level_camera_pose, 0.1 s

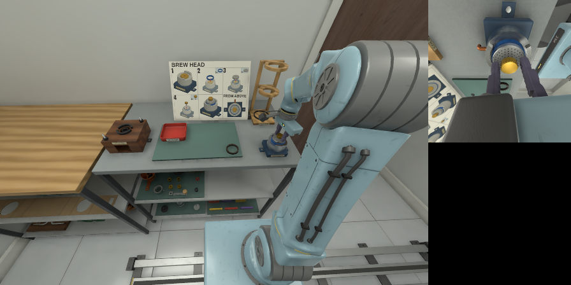R 275 419 447, -1 100 0, 28 1 -96, 32. Base. Camera 516, 0 73 68, 100 0 0
R569605362499600500528501404032 B500500500

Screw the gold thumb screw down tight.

R567605361499600500568501427032
